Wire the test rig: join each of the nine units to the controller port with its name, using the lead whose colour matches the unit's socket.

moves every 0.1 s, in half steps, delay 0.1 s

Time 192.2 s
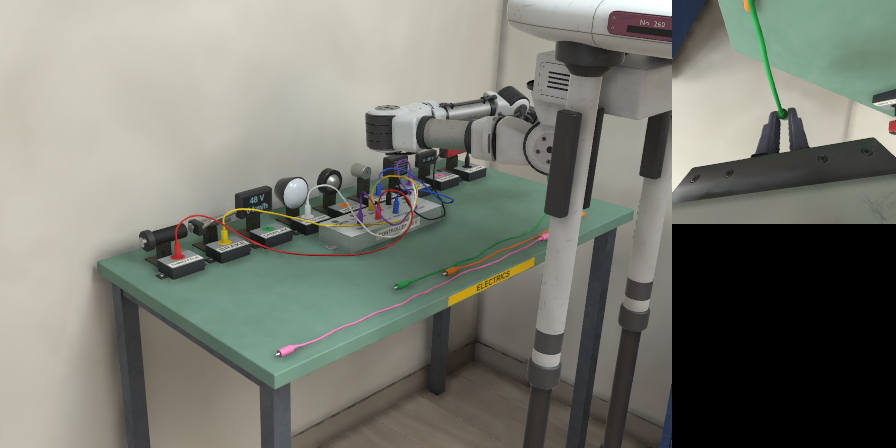C522 R633643746556562555417547531012e527610662

R402478485457460482500
R402488485457458485500
R403496484457456485500
R403498484457456485500e479476455
R403500484460454484500e483476457
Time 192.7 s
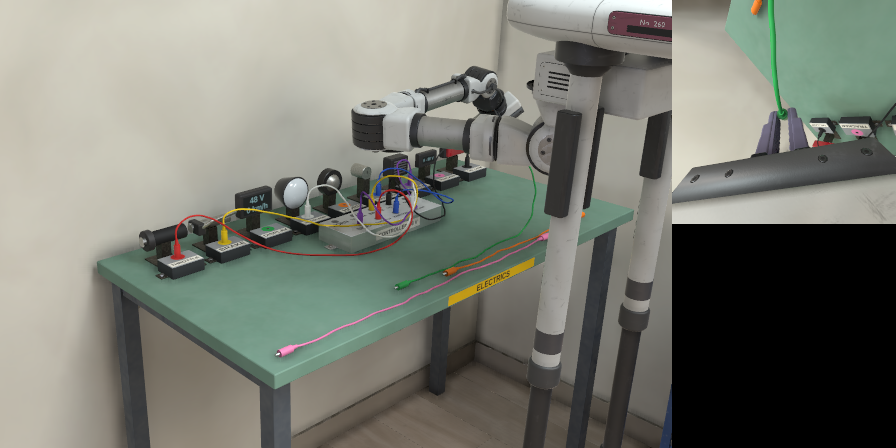C522 R608638742547574548424561480012e520605648

R403500484460454484500
R406502484461452483500
R409502483463452484500
R409500483464450483500e490474461
R409498483465450481500e492474462
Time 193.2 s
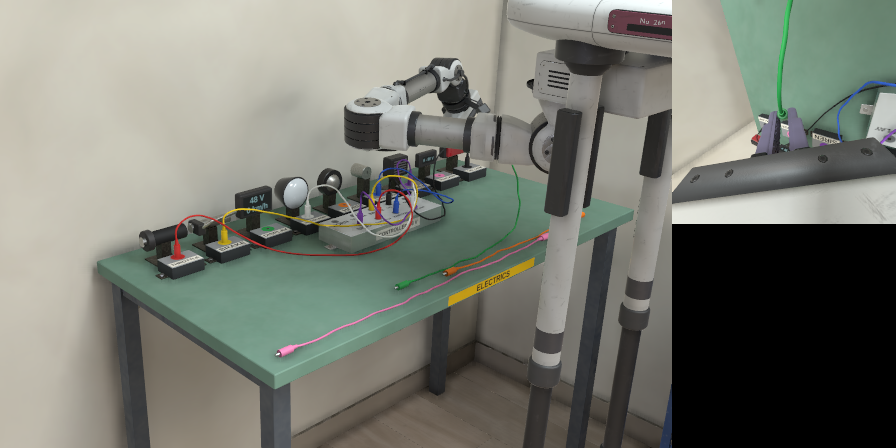C522 R586638738540582540448557436012e516601637

R410500485467448480500e492484462
R413498485468448479500e493490466
R416502485469448477500e495494470
R416502485471448476500e495496468
R416502487472448474500e496498475
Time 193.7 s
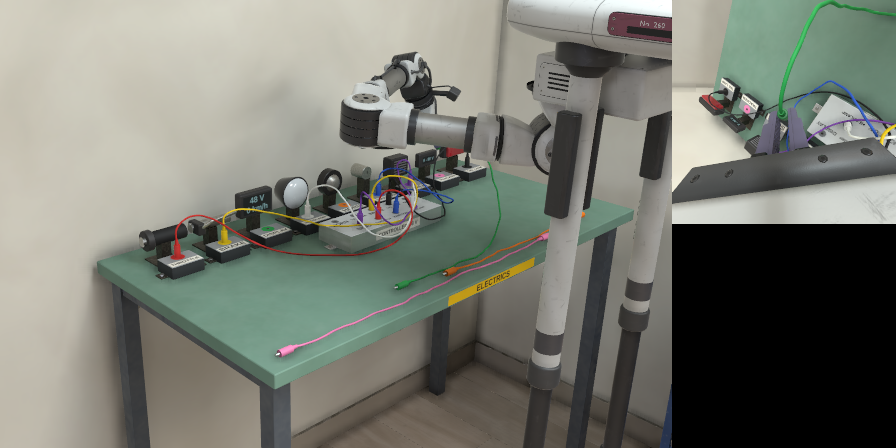C522 R562638734539586533498537407012e514598628

R413510488472450474500e496504475
R418524489474452473500e496514477
R442556492474460473500e497530494
R472584498475472474500e500544508
R496594502481484482500e502546515
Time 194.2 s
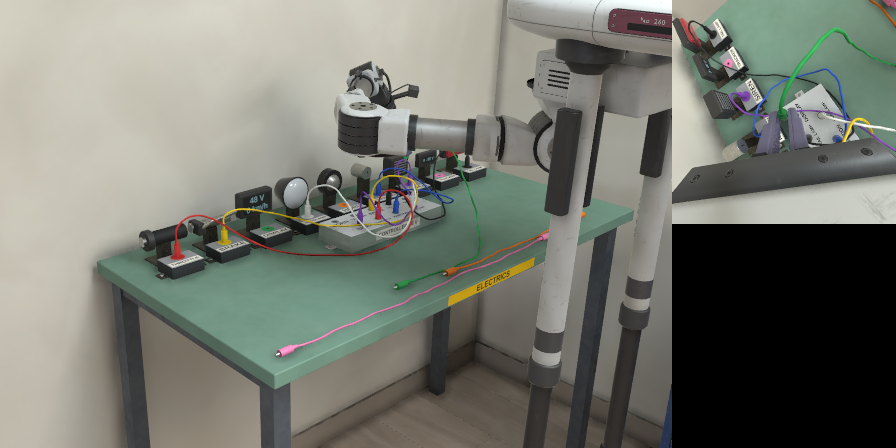C522 R543645731547583530542509410012e513600623

R506586503490492490500e503546514
R507564501e503534508
R504548501500500500500e503524503
R500528500e500510503
R500510500e500504503
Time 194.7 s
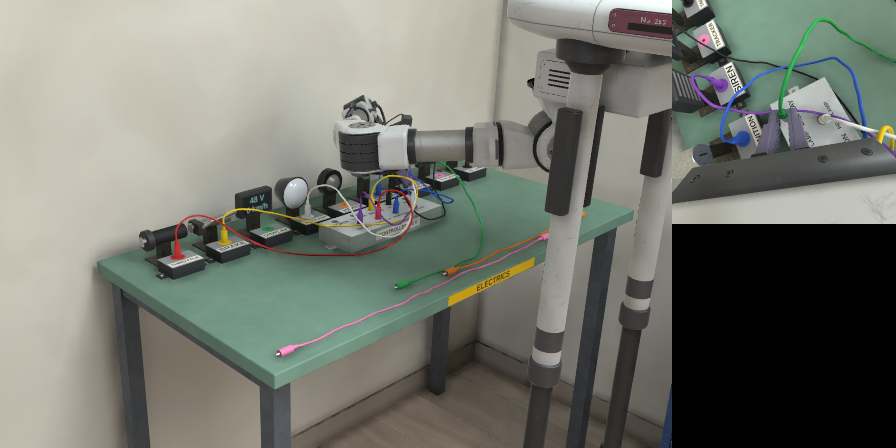C522 R544662732551582527547500412012e513610625

hold
hold
hold
hold
hold
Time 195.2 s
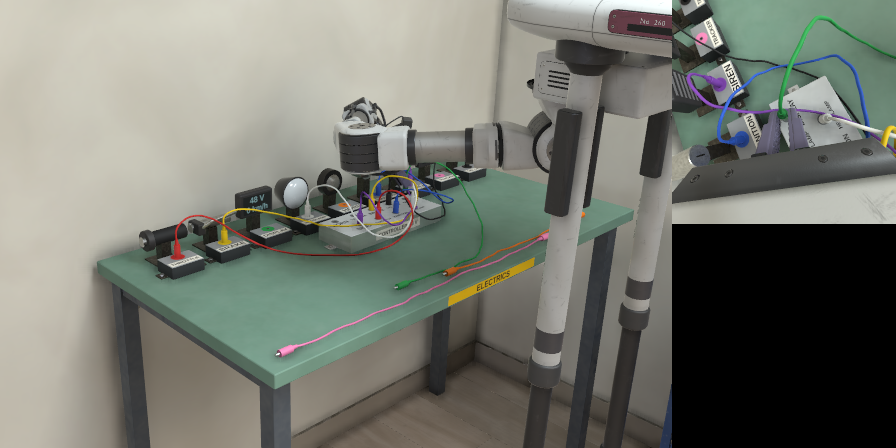C522 R544664732550582527547500412012e513611625

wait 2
R499508501
R499514501
R500516500
R500514500
R500514500
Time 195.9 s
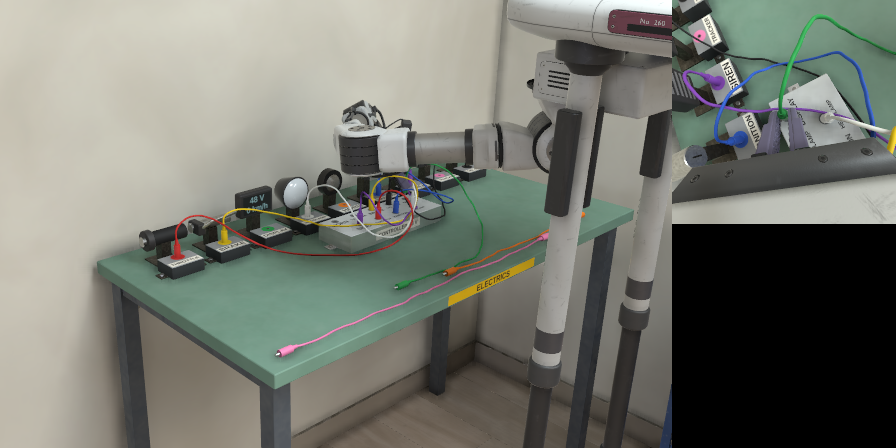C522 R544665732550582527547500412012e514612625

R500514500
hold
R500504500
R500504500
hold
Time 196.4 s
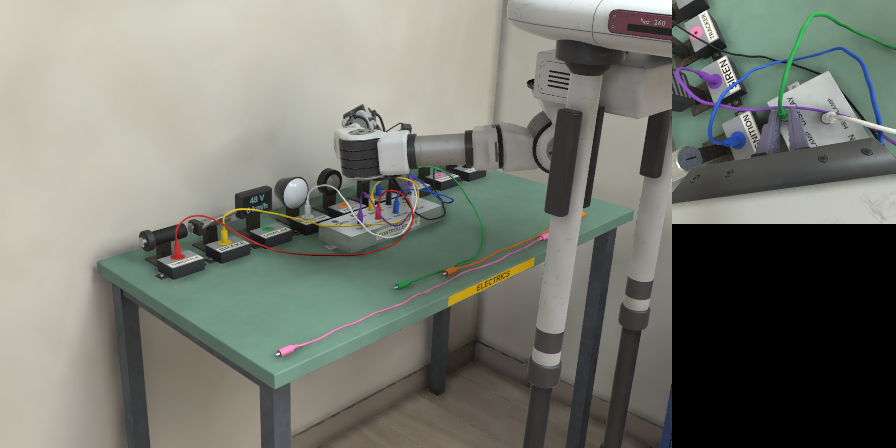C522 R544668732550582527547501412012e514614625

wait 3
R501512499
R501522499
R501532499e500506503
R500538500e502512504
R500536500e502510504
hold
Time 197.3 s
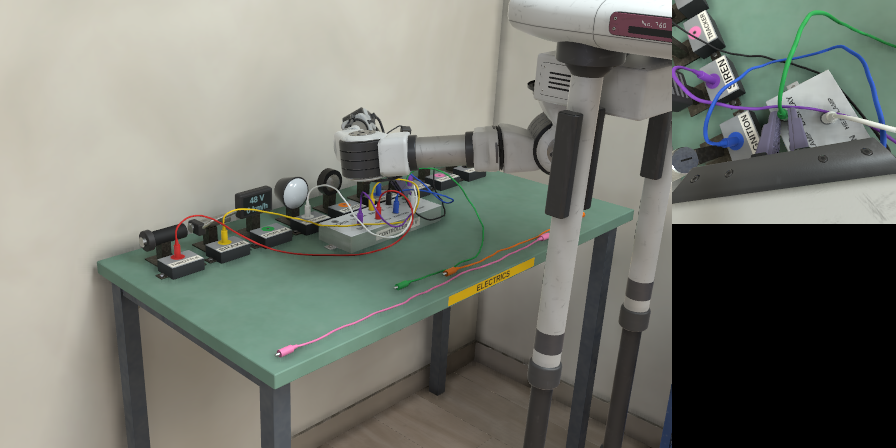C522 R544670732551581528547501412012e514615625

hold
hold
R500514500
R500502500497500503514
R500498500
hold
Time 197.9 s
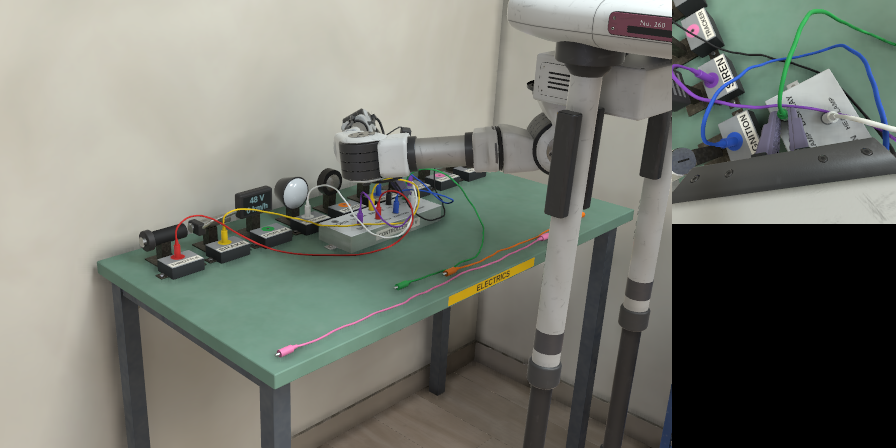C522 R544670732551581528547501412012e514615625

hold
R501500499499500501500
R500500500
R499496499
R493482496
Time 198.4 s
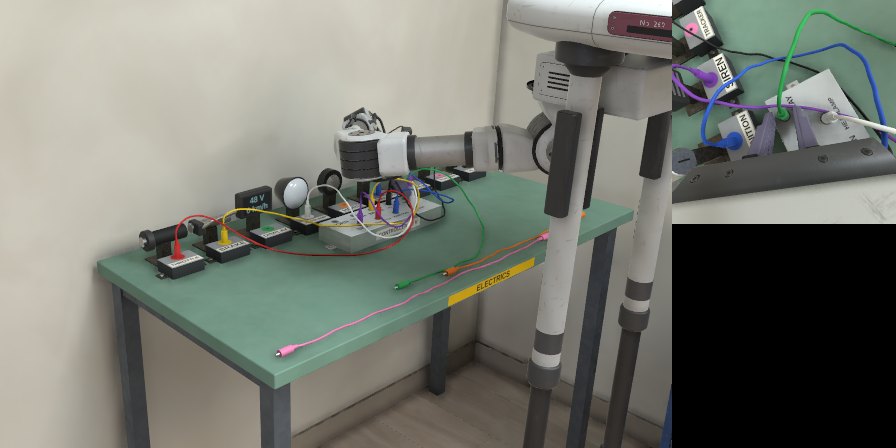C522 R544670732550582527547500412026e514614625

R486464492
R476446488497500506500e496460493
R468436484493500513500e496440496
R465430481485500525500
R465432479480500533500e505398515
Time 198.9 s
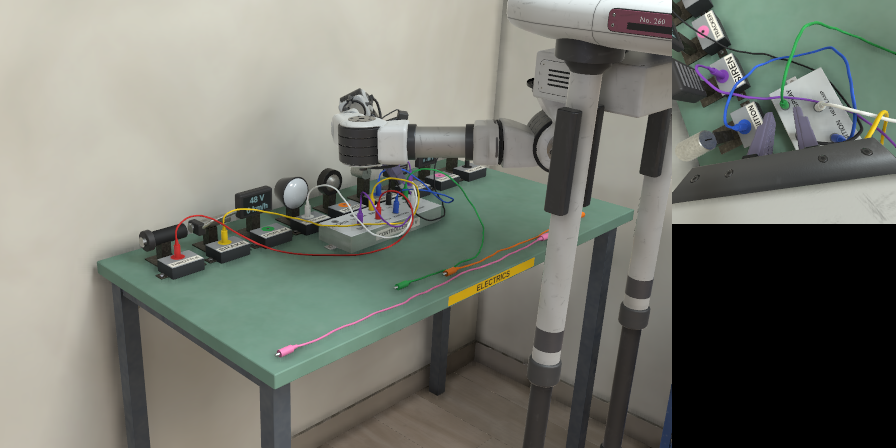C522 R539660730547585525547500412026e513607624

R468430476477500542500
R473428467476500543500
R486428462477500542500
R497438459479500538500
R508444459484502529500e514446497
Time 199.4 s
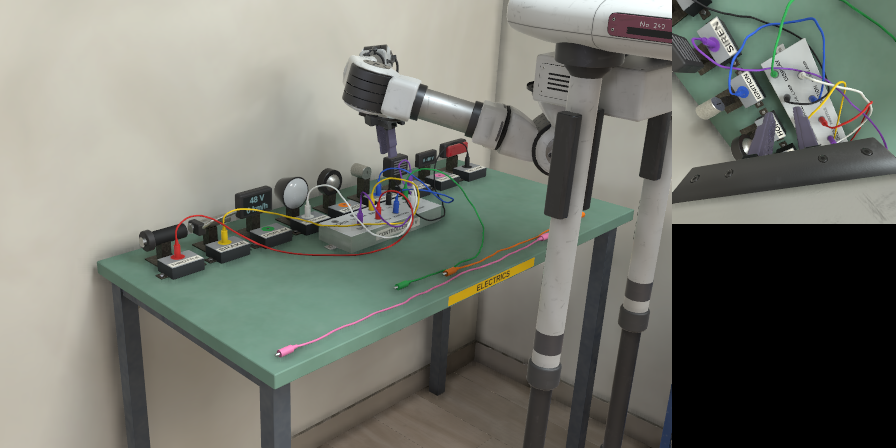C522 R533640721512599507547500412026e516581627

R516450460488500519500e507470490
R517460467495500509500
R515472475e498498485
R508484486e497506489
hold
